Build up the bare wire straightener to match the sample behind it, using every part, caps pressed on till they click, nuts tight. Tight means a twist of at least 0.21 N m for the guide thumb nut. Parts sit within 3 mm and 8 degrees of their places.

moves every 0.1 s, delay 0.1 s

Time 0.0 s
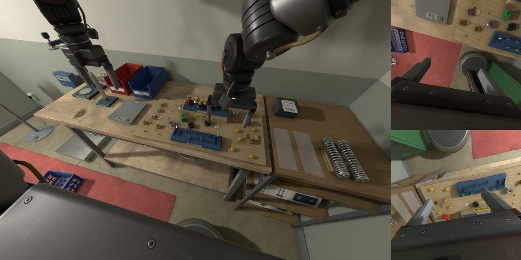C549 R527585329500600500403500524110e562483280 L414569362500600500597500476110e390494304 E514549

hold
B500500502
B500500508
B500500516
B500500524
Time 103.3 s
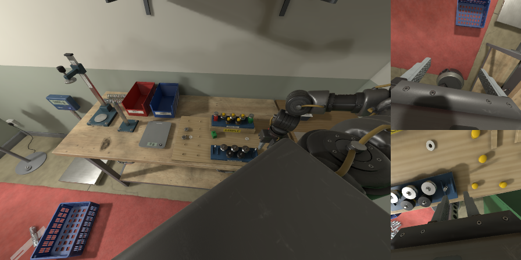C551 R592655339499600500600501490034e635558316 L283628220499600501509499600110e345543212 E468552

R527530491e513499464
R512529497
R503521501
hold
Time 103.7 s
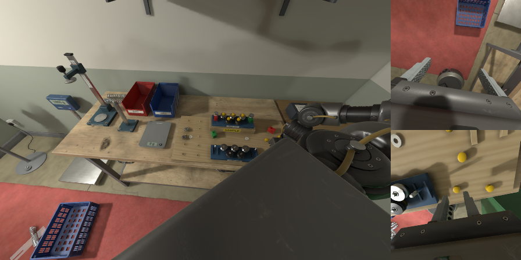C551 R604665335499600500600501490034e638558308 L283628219499600501509499600110e345543212 E468552

hold
hold
hold
hold
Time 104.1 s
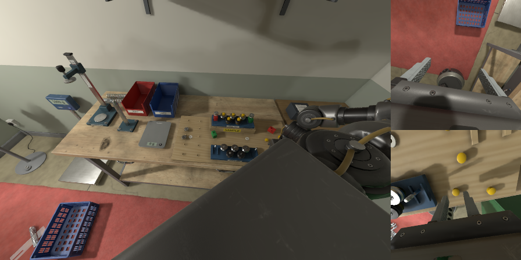C551 R604667335499600500600501490034e638558309 L283628219499600501509499600110e345543212 E468552

hold
hold
hold
R499501501
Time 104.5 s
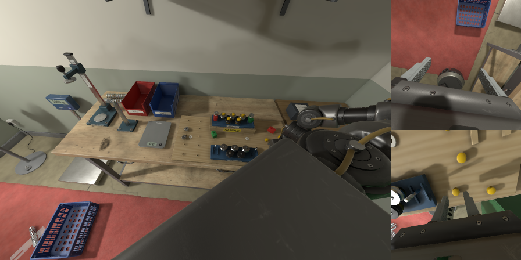C551 R604667335499600500600501490034e638558308 L283628219499600501509499600110e345543212 E468552

hold
hold
hold
R499510501
R498518500
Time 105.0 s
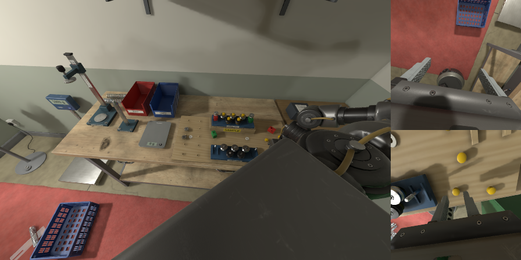C551 R604666335499600501600501490034e638558309 L283628219499600501509499600110e345543212 E468552

R498521500e499496500
R498518501
R500514501
R500512501
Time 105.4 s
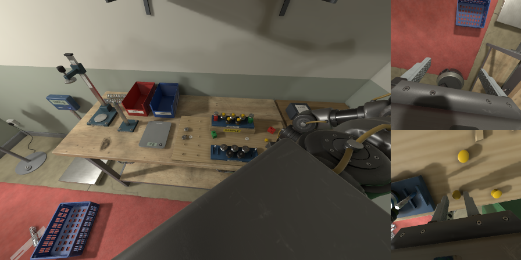C551 R603674334500600500600501490034e635560315 L283628220498600502509499600110e345543212 E468552

L496505497499500500500
hold
hold
R499502501500500500475
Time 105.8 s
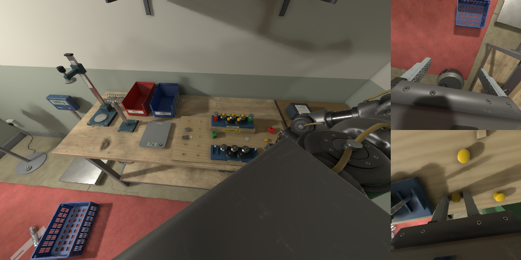C551 R604676334499600500600501490034e635560316 L283629219498600501509499600110e345544212 E468552

R499502501 L496502500
hold
hold
hold
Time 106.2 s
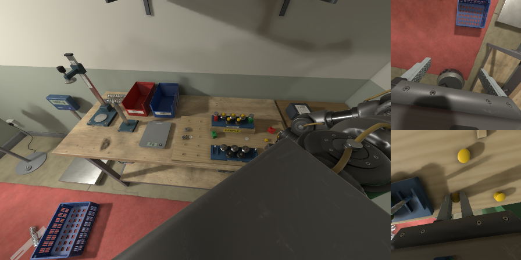C551 R603676334499600501600501490019e635560316 L283629219498600501509499600110e345544211 E468552

hold
R496492501
R491482502
R477476503
R463476504
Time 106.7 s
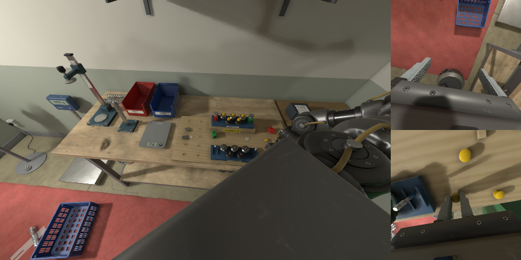C551 R602673334499600501599501490019e635559314 L283629219499600501509499600110e345544211 E468552

R452480505
R448483506
R447486507
R447488506
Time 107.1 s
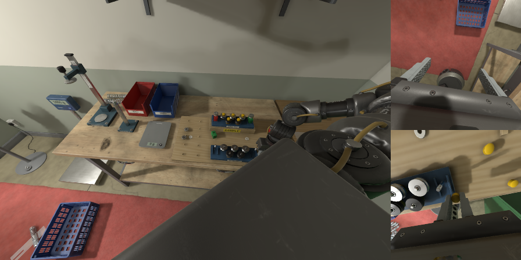C551 R586664336500600501600501490019e631560323 L283629219498600501509499600110e345544212 E468552

R447489506
R446490506
R446492506
R447496506
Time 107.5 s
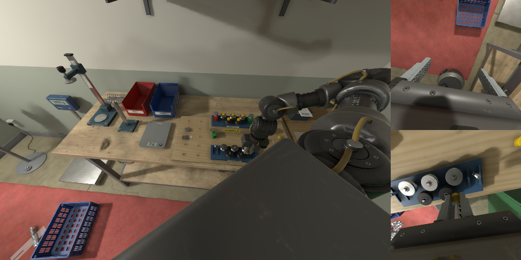C551 R566659338499600501600501490019e617563341 L283629219498600501509499600110e345544212 E468552

R455504505
R465511504e469504522
R481513502e484502510
R493510502e500502500
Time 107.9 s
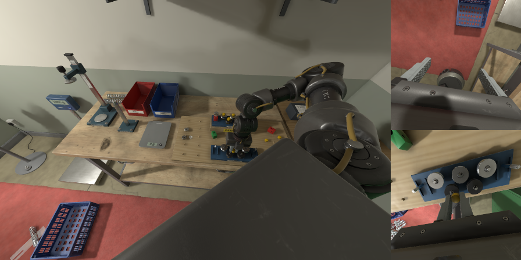C551 R547660339500600501600500490019e597566357 L284629219499600501509499600110e345544211 E468552

hold
hold
hold
hold
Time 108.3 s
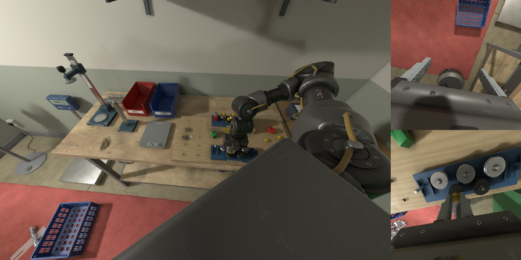C551 R546661339499600501600501490019e597567357 L283629219499600501509499600110e345543212 E468552

hold
R499503502
R500504502
R500506502
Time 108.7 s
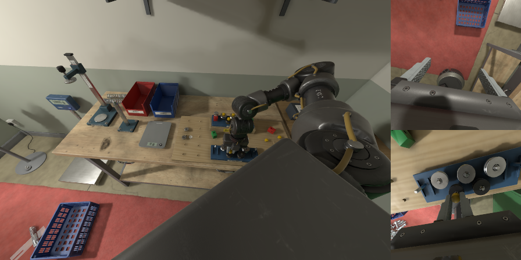C551 R546661339499600501600501490019e597567357 L283629219499600501509499600110e345543211 E468552

R500507502
R500508502
R500508502
R499508502
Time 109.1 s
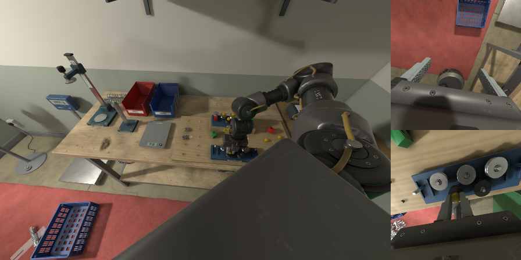C551 R546663339500600500600500490019e596568357 L283629219499600501509499600110e345543211 E468552

R499509502
R499508502
hold
hold
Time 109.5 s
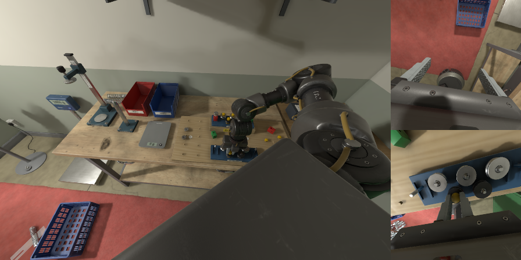C551 R547665340500600501600501490019e596569357 L283629219498600501509499600110e345543212 E468552

R498503502
R499501502499500500500
R499500502
hold
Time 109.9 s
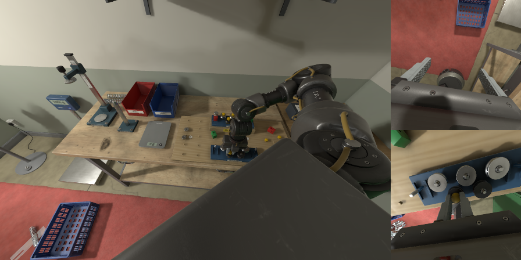C551 R547665339500600500600500490019e596569357 L283629219498600501509499600110e345543211 E468552

hold
R499501501
hold
hold
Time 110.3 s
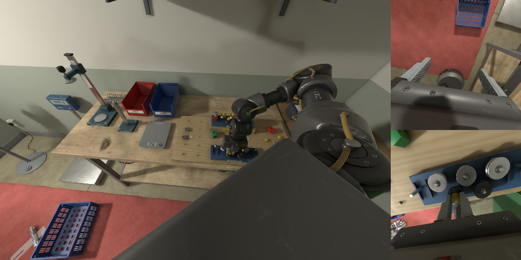C551 R547665339499600500600501490019e596569357 L283629219498600501509499600110e345543211 E468552

hold
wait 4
R499501501500500500512
hold
hold
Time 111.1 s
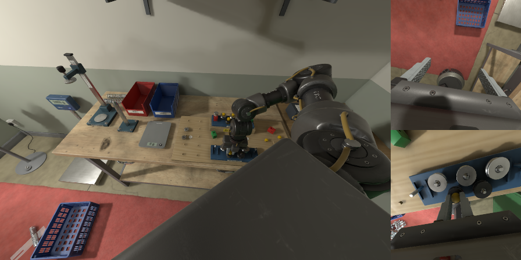C551 R546664339499600501600501490027e596569357 L283629219498600501509499600110e345543211 E468552

hold
hold
R501493502
R504481503
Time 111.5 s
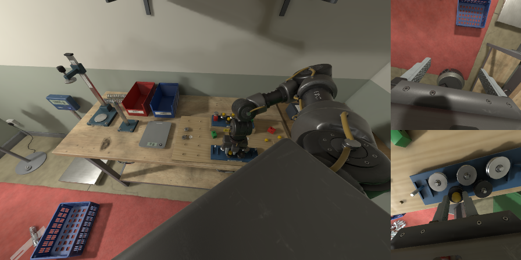C551 R547664339499600500600501490031e597569357 L283629219499600501509499600110e345543211 E468552

R518475506
R535477508500500499503
R549485510
R555493512
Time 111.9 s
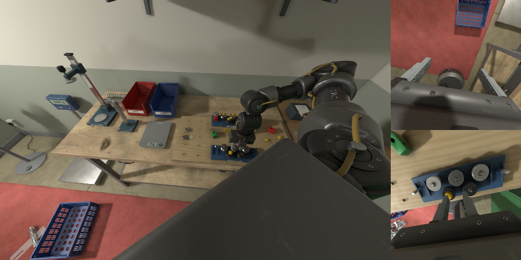C551 R555655341500600501600500490031e606563352 L284629219499600501509499600110e346543211 E468552

R558500513
R557504513
R556506512
R556507512e538495438
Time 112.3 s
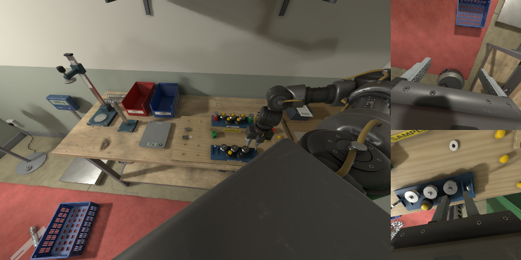C551 R577654345500600500600501490034e624560334 L283629219499600501509499600110e345543211 E468552

R557509512e533497441
R556512512500500500500
R555517511
R551522511
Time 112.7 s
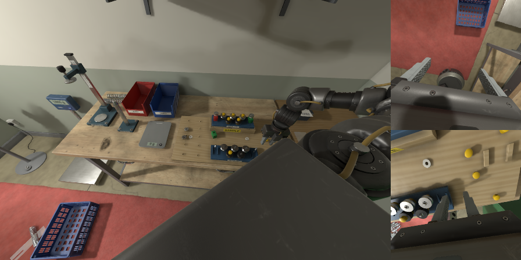C551 R601658350499600500600501490034e634559317 L283629219499600501509499600110e345543212 E468552

R539525510
R525525507
R510518504
hold
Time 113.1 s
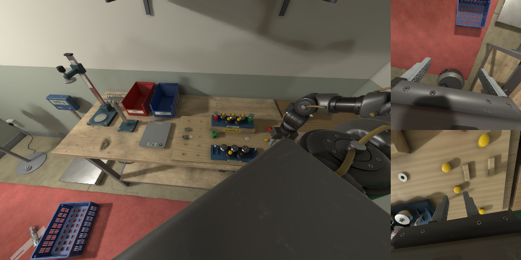C551 R613667352500600500600500490034e635559316 L283629219499600501509499600110e345543211 E468552

R500503501
hold
hold
R499510501
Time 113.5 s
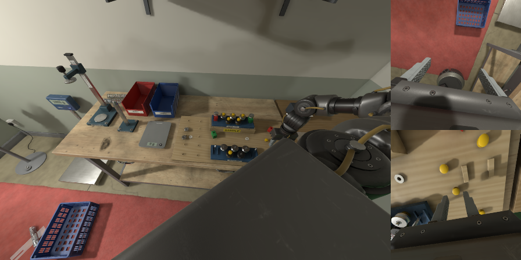C551 R613667352500600500600500490034e635559316 L283629219499600501509499600110e345543212 E468552

R500519501
R500522501
R500518502
R499514502
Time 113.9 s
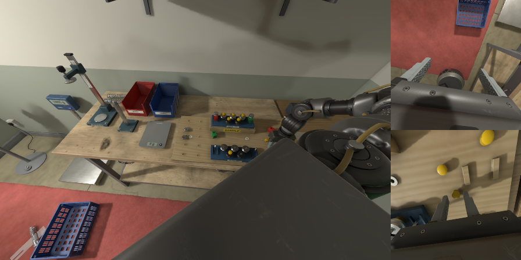C551 R613673352500600500600500490034e632560320 L283629219499600501509499600110e345543211 E468552

R500511500
R499507500
hold
hold
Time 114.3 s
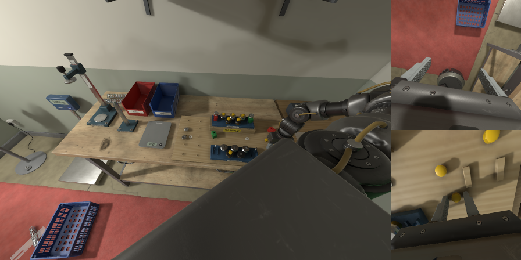C551 R613676352500600500600500490034e632561322 L283629219499600501509499600110e345543211 E468552

R500502501500500500475
hold
hold
hold
hold
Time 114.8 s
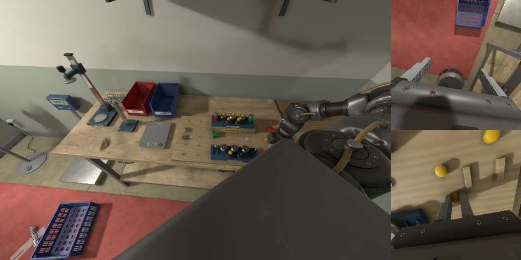C551 R613676352500600500600500490019e632561322 L283629219499600501509499600110e345543211 E468552

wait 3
R498490502
R495478501
R484467500
R471464498
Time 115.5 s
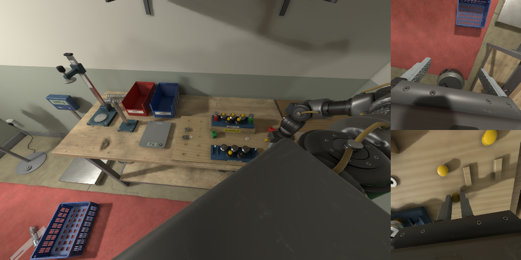C551 R612672352500600501600500490019e633560319 L283629219499600501509499600110e345543211 E468552

R457468498
R449476498
R443485498
R442491498
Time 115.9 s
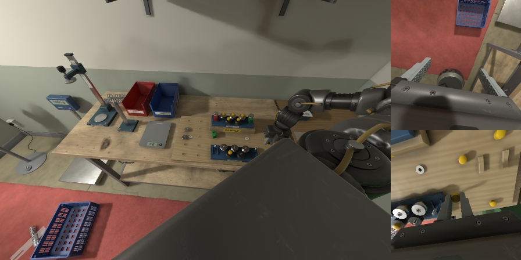C551 R596658351500600501600500490019e631559323 L283629219498600501509499600110e345543212 E468552

R442495498
R441497497
R441500497
R443503497
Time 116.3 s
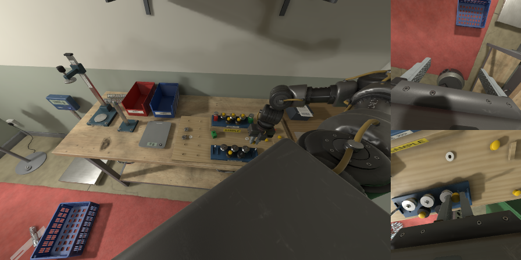C551 R576656350500600501600500490019e623561334 L283629219498600501509499600110e345543211 E468552

R451510498e471504529
R463516499
R478516500
R492512500
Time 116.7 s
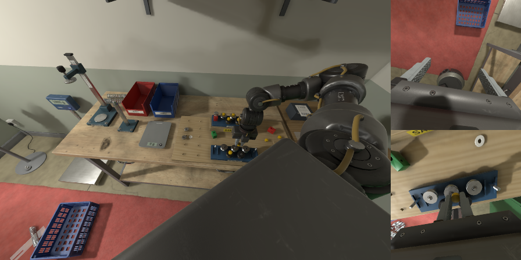C551 R557659348500600501600500490019e609564349 L283629219499600501509499600110e345543211 E468552

hold
R501503501
hold
hold
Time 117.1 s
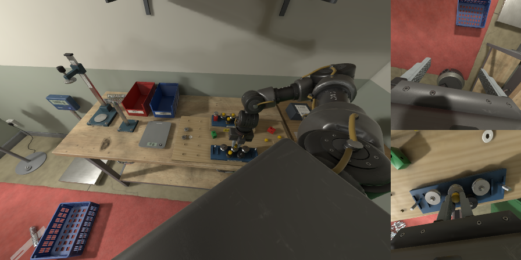C551 R555661348500600500600500490019e606565351 L283629219498600501509499600110e345543212 E468552

hold
hold
R500504501
R500506501
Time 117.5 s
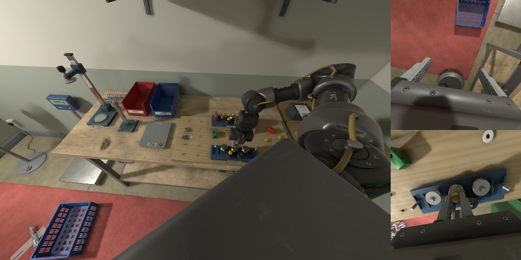C551 R555661348500600500600500490019e606565351 L283629219499600501509499600110e345543211 E468552

R500507501
R500508502
R500508502
R499509502
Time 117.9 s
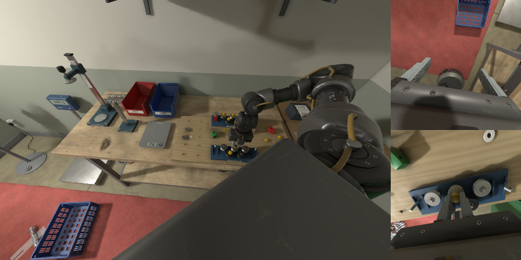C551 R555663348500600500600500490019e606566351 L283629219499600501509499600110e345543211 E468552

R499508501
R499507501
hold
R499505502
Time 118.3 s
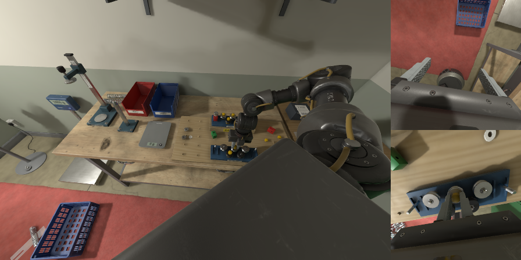C551 R555665348500600501600500490019e605567352 L283629219498600501509499600110e345544212 E468552

R499503502
R499500502
hold
hold
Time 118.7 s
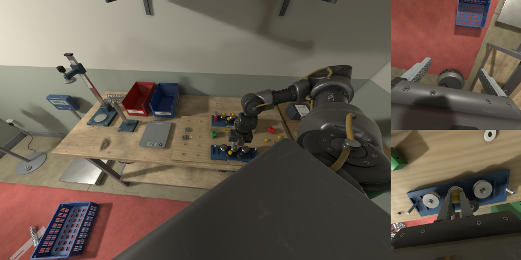C551 R555665348500600500600500490019e605566351 L283629219499600501509499600110e345543211 E468552

hold
hold
hold
R499501501
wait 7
R499501501500500500512
hold
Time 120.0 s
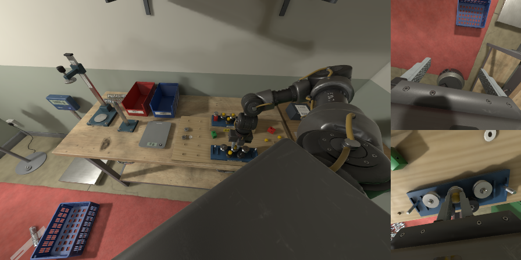C551 R555665348500600500600500490019e605567351 L283629219498600501509499600110e345543211 E468552

hold
hold
R500500501
R502491502
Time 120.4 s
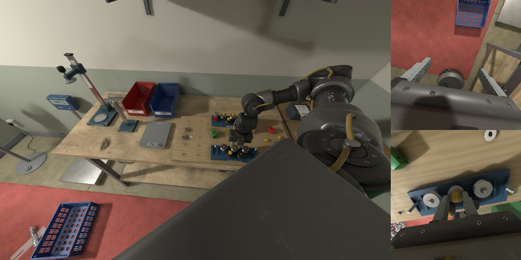C551 R555664348499600501600501490031e606566351 L283629219499600501509499600110e345543212 E468552

R507481505
R522481510
R538488515499500500503
R550499518
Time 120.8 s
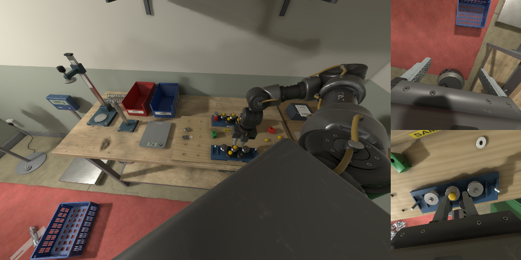C551 R561658350500600501600501490031e610564348 L283629219499600501509499600110e345543211 E468552

R553506520
R553510520
R553511521
R553510521501500499500
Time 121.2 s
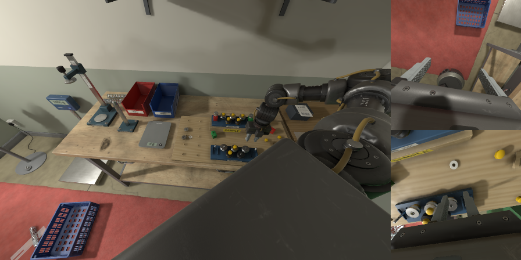C551 R580659357499600499600501490034e622561336 L283629219499600501509499600110e345543211 E468552

R553510520
R553511519
R550513519
R541515516
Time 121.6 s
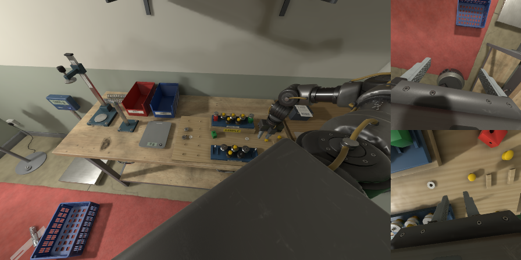C551 R601663364500600500600500490034e627560329 L283629219499600501509499600110e345543212 E468552

R528515512
R514511507
hold
hold
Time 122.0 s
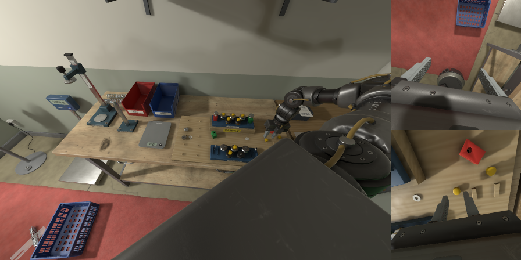C551 R611667368500600500600500490034e627560328 L283629219499600501509499600110e345543211 E468552

hold
hold
R500510501
R500518501
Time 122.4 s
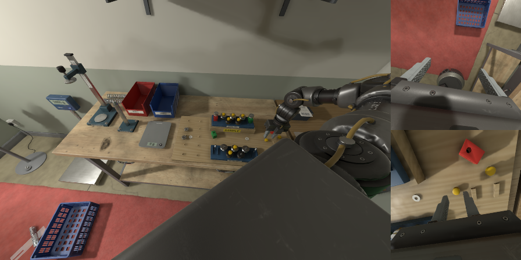C551 R611668368500600501600500490034e627560329 L283629219499600501509499600110e345543212 E468552

R499522501
R499518502
R500515501
R500511501
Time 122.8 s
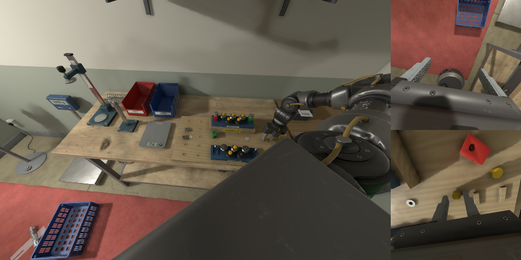C551 R611675368500600500600500490034e625562332 L283629219499600501509499600110e345543211 E468552

R500507501
hold
hold
R500502501500500500475
hold
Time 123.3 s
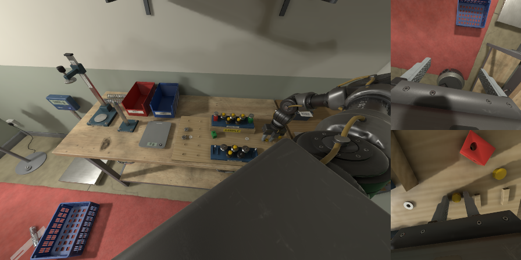C551 R611676368500600500600500490034e624563333 L283629219499600501509499600110e345543211 E468552

hold
hold
hold
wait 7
R496491500
